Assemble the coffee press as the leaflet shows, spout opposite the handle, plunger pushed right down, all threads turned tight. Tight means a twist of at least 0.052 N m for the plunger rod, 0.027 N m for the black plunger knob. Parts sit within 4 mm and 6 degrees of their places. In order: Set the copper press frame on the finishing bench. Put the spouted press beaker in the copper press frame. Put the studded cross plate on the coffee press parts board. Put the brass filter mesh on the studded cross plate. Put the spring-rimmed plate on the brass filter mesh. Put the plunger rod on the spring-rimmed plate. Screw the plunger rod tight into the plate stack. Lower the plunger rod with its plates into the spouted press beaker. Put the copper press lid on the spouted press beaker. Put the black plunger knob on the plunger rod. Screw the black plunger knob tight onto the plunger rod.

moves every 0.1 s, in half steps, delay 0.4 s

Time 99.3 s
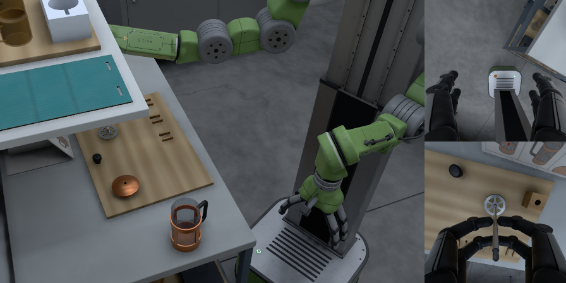C544 R428736532500600501437499577006t519489630i518511631m482507631r482494631e505678541 L566728425498600500425499566126t518574647i518426647m482426647r482574647e623686475

R506504498500534500500i500485492
R508504494500562500500
R508506487499590498500
R506506485499610498500
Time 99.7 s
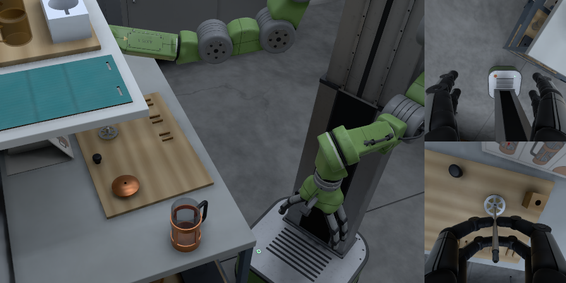C544 R428736532499600501437499578001t519492629i518509629m482506629r482494629e505679541 L566728425498600500425498566126t518574647i518426647m482426647r482574647e623686475

R502504483499616498500
R500506483500616500500
R496506485500618500500
R493504488499618498500
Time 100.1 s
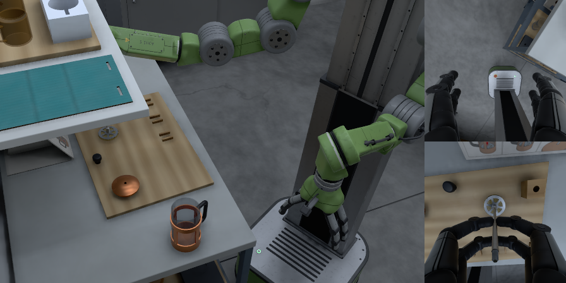C544 R429736530499600500485500599001t519492629i518509630m482506629r482494629e505681540 L566728425498600500425498566126t518574647i518426647m482426647r482574647e623686475

R490504490497616500500
R487504492497616500500
R486504495499618498500
R486506501500618500500
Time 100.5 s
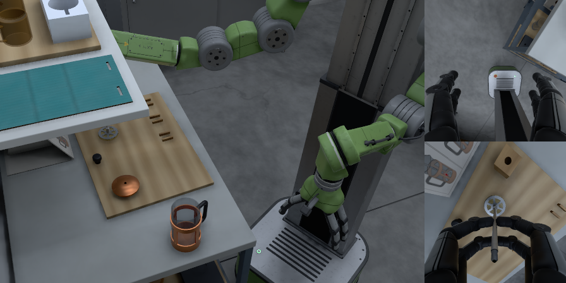C544 R428736526499600501565500576001t519492630i518508630m482506629r482494629e503683539 L566728425498600500425498566126t518574647i518426647m482426647r482574647e623686475

R486506505500616500500
R488504507498616501500
R488504511498616501500
R491504514498618501500
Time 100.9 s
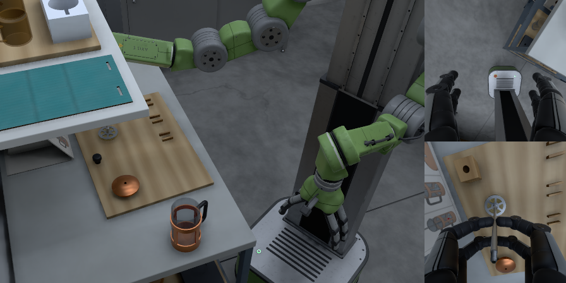C544 R424736525500600500600500501001t519492630i518509630m482506629r482494629e500683538 L566728425498600500425498566126t518574647i518426647m482426647r482574647e623686475

R495504516498618501500
R499504518498616501500
R502504519498616501500
R506504521500618500500
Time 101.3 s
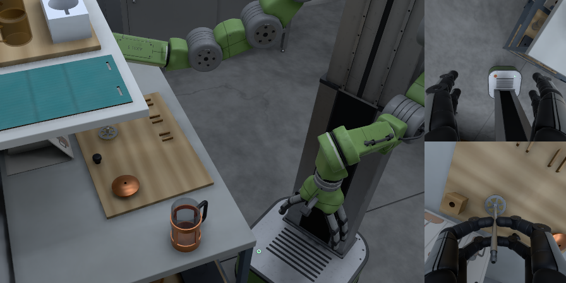C544 R421736527500600501558501418001t519492630i518509630m482506629r482494629e497683538 L566728425498600500425498566126t518574647i518426647m482426647r482574647e623686475

R510504520500618500500
R513506518500618500500
R516506515498616501500
R518504511500616500500
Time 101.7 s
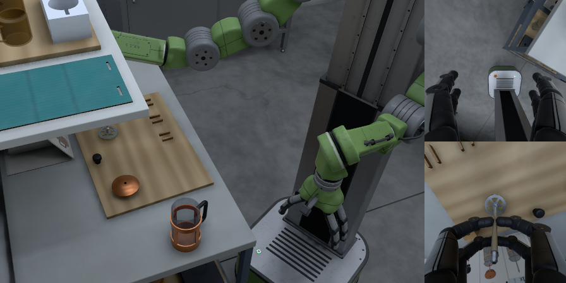C544 R420736530500600500476500403001t519492630i518509630m482506629r482494629e496684540 L566728425498600500425498566126t518574647i518426647m482426647r482574647e623686475

R522506509500618500500
R521506504500618500500
R523504500500616500500
R520504497500606500500
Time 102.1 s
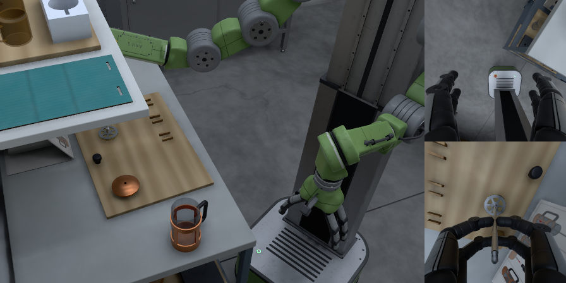C544 R422736533499600500411500455001t519492630i518509630m482506629r482494629e498687541 L566728425498600500425498566126t518574647i518426647m482426647r482574647e623686475

R516506495500584500500
R512506496499556498500
R507504500500526497500
hold
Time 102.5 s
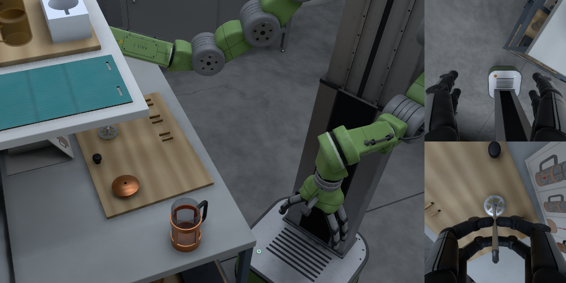C544 R426736534499600500406499535001t519492630i518508630m482506629r482494629e501691542 L566728425498600500425498566126t518574647i518426647m482426647r482574647e623686475

hold
R503498500500500500500
hold
hold
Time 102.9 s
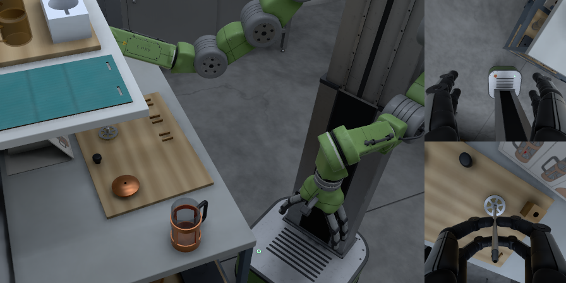C544 R427736533499600500418500557001t519492630i518508630m482506629r482494629e502691542 L566728425498600500425498566126t518574647i518426647m482426647r482574647e623686475

hold
R503498500
hold
hold
hold
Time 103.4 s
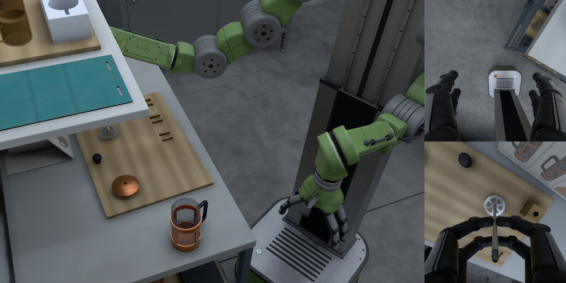C544 R427736533499600500418500557001t519492630i518508630m482506629r482494629e502691542 L566728425498600500425498566126t518574647i518426647m482426647r482574647e623686475

Rm500488491r500512491
Rt500505497i500493496m500494496r500506496
Rt500499500i500499500m500501500r500499500
Ri500501500m500502500r500498500
R503498500t500498500i500502500m500503500r500497500
Rt500498500i500502500m500503500r500497500
Rt500498500i500503500m500503500r500497500
Rt500496500i500504500m500506501r500494501
Rt500497500
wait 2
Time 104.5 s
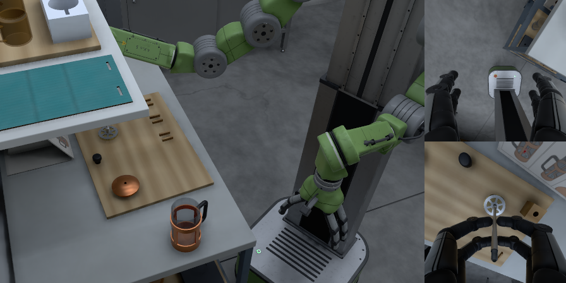C544 R427736533500600500418500558006t519488630i518511630m482509629r482491630e502691542 L566728425498600500425499566126t518574647i518426647m482426647r482574647e623686475

R503498500500488500500
R500496503500464500500
R494496505500434500500
R489496506500408500500
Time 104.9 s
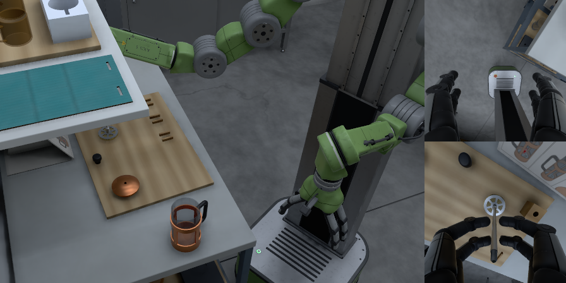C544 R427736533500600500418500558013t519485630i518514630m482515630r482486631e502691542 L566728425498600500425499566126t518574647i518426647m482426647r482574647e623686475

R487498502501392502500
R486498498501386502500
R486496495503384500500
R488496491502384499500
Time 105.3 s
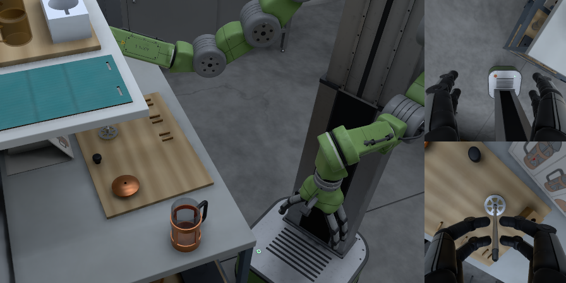C544 R426736534500600500403500526013t519485630i518514630m482515630r482485631e500690542 L566728425498600500425499566126t518574647i518426647m482426647r482574647e623686475

R490496487500384500500
R492498486500384500500
R496498485500384500500
R500496483500386500500
